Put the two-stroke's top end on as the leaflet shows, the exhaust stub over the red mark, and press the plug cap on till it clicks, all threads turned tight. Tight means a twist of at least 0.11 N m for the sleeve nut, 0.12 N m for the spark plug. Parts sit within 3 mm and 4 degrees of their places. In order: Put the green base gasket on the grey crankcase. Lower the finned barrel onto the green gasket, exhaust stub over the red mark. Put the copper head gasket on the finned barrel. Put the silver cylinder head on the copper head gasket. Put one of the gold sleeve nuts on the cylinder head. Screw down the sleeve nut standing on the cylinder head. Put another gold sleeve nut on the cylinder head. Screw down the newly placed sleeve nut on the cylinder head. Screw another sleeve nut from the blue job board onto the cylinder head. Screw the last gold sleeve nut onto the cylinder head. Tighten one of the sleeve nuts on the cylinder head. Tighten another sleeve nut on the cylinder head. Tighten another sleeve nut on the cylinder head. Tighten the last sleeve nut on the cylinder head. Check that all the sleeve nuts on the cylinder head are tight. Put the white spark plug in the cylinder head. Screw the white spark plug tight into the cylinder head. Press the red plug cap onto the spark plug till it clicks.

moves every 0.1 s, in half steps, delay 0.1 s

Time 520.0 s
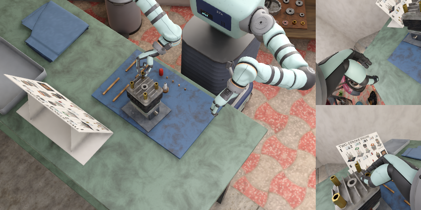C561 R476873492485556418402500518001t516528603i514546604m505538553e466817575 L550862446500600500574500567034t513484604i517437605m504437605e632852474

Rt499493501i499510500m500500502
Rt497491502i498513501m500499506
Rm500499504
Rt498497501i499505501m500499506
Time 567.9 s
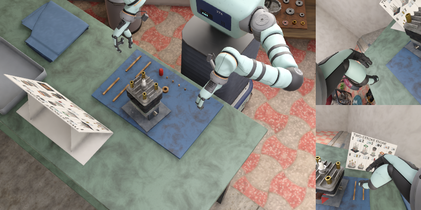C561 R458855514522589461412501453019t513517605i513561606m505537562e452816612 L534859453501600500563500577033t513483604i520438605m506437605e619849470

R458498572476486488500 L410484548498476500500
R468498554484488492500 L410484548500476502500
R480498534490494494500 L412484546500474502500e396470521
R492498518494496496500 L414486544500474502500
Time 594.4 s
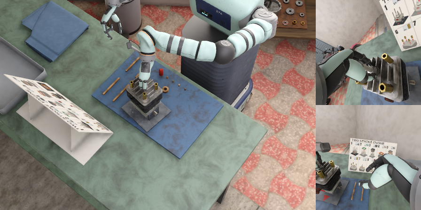C561 R449855529534579448417500444019t513517605i513561606m505537562e448830639 L479873480500600500508500600016t512474604i520446605m505446605e555836492

L504496500500542500500t502486496i499508498m500506498
L504496500500570500500
L504496500500594500500
L504496500500604502500
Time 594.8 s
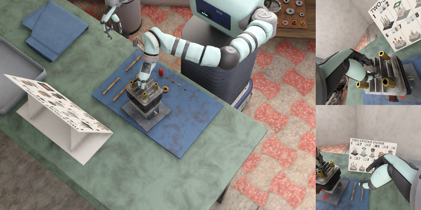C561 R449855529534579448417500444019t513517605i513561606m505537562e448829639 L479873480500600500538500592015t512474604i520446605m505447604e561840486

L504496500500606500500
L502496502500606500500e522566478
L502496502502606500500
L504496502500606500500
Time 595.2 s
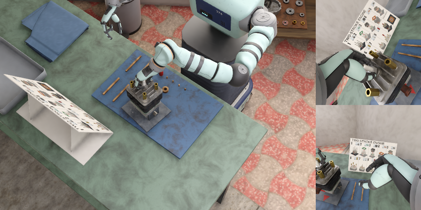C561 R449855529534579448417500444019t513517605i513561606m505537562e449829639 L479873480500600501596500527015t513473604i520446605m505447604e570856477

L502496502500606500500
L502496502500592502500
L504496504498572502500t501486495i498509497
L504496504498544500500
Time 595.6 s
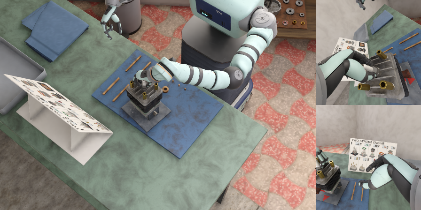C561 R449855529534579448417500444019t513517605i513561606m505537562e449829639 L479873480500600501589501455014t512473604i520446605m505447604e562859481

L504496504498516500500
hold
L506494504498500500500
Lt502487496i499507498
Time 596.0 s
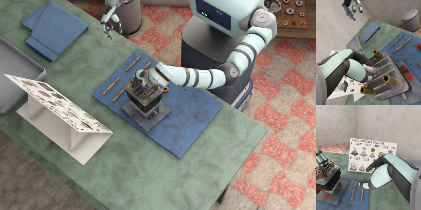C561 R449855529534579448417500444019t513517605i513561606m505537562e449829639 L478873480500600501583501444014t511474604i520446605m505447604e561858482

Lt501494498i500503499m500502499
Lt501500500i500499500m500499500
Lt500501500
L504496502t501501500i500498500m500498500
Lt501502500i500498500m500498500
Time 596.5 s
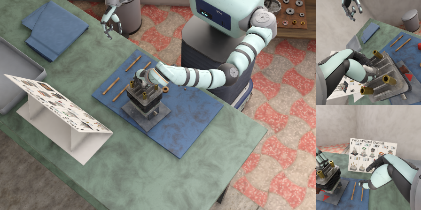C561 R449855529534579448417500444019t513517605i513561606m505537562e449829639 L479873480500600501582501443018t511476604i520445605m505445605e561858482

Lt501503500i500496500m500496500
Lt501508500i500494500m500492500
Lt501506500m500494500
Lm500497500
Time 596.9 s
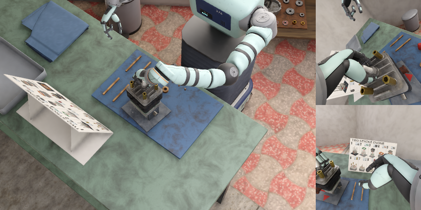C561 R449855529534579448417500444019t513517605i513561606m505537562e449829639 L479873480500600500583500444028t512481604i520440605m505439605e561858482

hold
L504496500500482500500
L504496500500456500500
L506496500500430500500
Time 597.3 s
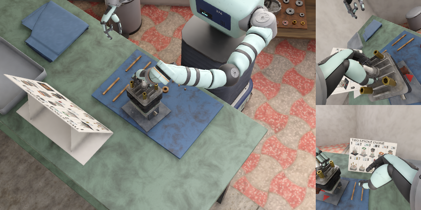C561 R449855529534579448417500444019t513517605i513561606m505537562e449829639 L478873480500600500591500458032t512483604i520438605m505438605e564859480

L506496500500408500500
L504496502500398500500
L502498504502394502500e506468498
L502498504502394502500
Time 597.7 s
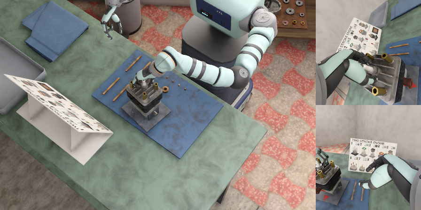C561 R449854529534579448417500444019t513517605i513561606m505537562e449829639 L479873480501600500598499521032t512483604i520438605m505438605e570856477

L502496502500394500500
L502494500500392500500
L502496502500394502500
L502496502500408500500
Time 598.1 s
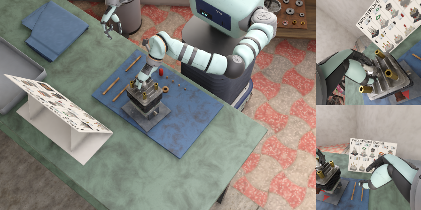C561 R449855529534579448417500444019t513517605i513561606m505537562e448830639 L479873480500600500551500586032t512483604i520438605m505438605e565844482

L502496502500428500500
L504496500500456500500
Lm500499501
L506498500500498500500
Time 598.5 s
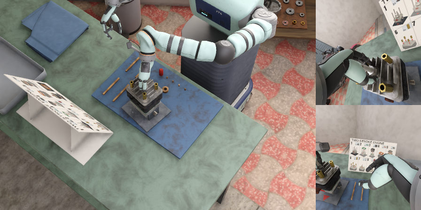C561 R449855529534579448417500444019t513517605i513561606m505537562e448830639 L479873480500600500508500600032t512483604i520438605m505438605e555836492

hold
hold
hold
hold
hold
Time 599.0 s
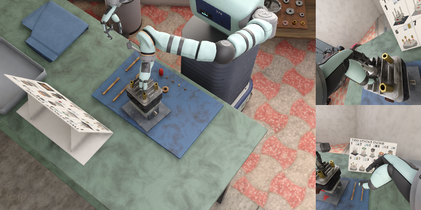C561 R449855529534579448417500444019t513517605i513561606m505537562e448830639 L479873480500600500508500600033t512483604i520438605m505438606e555836492

hold
Lt500496500i500504500m500505499
Lt500490500i500510500m500511499
Lt500489500i500511500m500512500
Lt501496500i500501500m500501500
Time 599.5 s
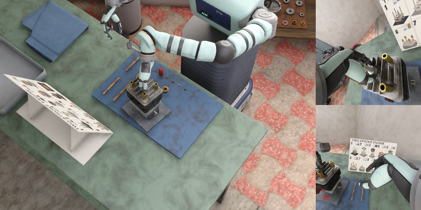C561 R449855529534579448417500444019t513517605i513561606m505537562e448830639 L479873480500600500508500600020t512477604i520444605m505445605e555836492

Lt501492498i499502499m500502499
Lt502486495i499505498m500504497
L502496500500508500500t502486495i499506498m500506497
L502496500500532500500t502485496i499508498m500506498
L504496500500560502500t502486496
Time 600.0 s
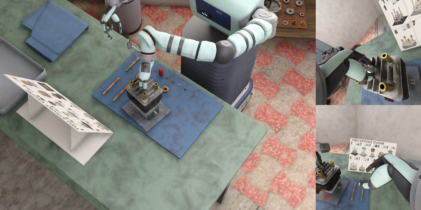C561 R449855529534579448417500444019t513517605i513561606m505537562e448830639 L479873480500600500514500599015t512474604i520446605m505447604e557837490

L504496500500584502500
L502496500500600500500
L502496502500606500500
L502496502500608500500
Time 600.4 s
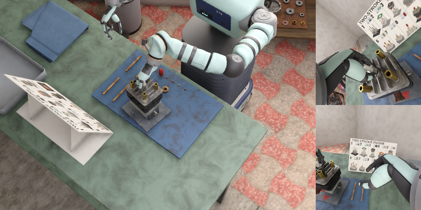C561 R449855529534579448417500444019t513517605i513561606m505537562e448830639 L479873480500600500565500576014t512474604i520446605m505448605e566845481

L502496502500606500500
L502496502500606500500
L504496502500606500500
L504496504498600502500
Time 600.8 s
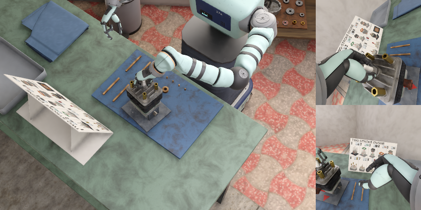C561 R449855529534579448417500444019t513517605i513561606m505537562e448830639 L479873480500600501600500505014t512473604i520446605m505447605e570857477

L504496504498580502500
L504496504500556500500
L504496504498528500500
hold
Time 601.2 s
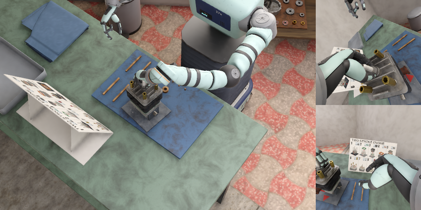C561 R449855529534579448417500444019t513517605i513561606m505537562e448830639 L478873480500600502584501446014t512473604i520446605m505447605e562858481

hold
hold
L504496502500500500500
hold
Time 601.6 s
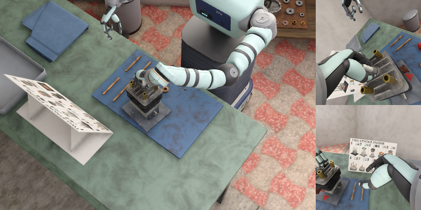C561 R449855529534579448417500444019t513517605i513561606m505537562e449830639 L478873480499600502582502443014t512473604i520446605m505448605e561858482

hold
hold
L504496502500500500500
hold
hold
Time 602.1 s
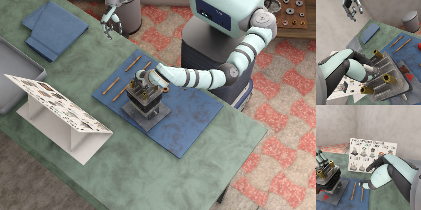C561 R449855529534579448417500444019t513517605i513561606m505537562e448830639 L478873480499600502582502443014t512473604i520446605m505448605e561858482

hold
Lt502489497i499506498m500505498
Lt501496499i500502499m500502499
Lt500501500i500499500m500499500
Lt500501500i500499500
Lt500501500i500498500m500498500
Lt500502500i500497500m500497500
Lt500505500i500495500m500494500
Lt501508500i500495500m500493500
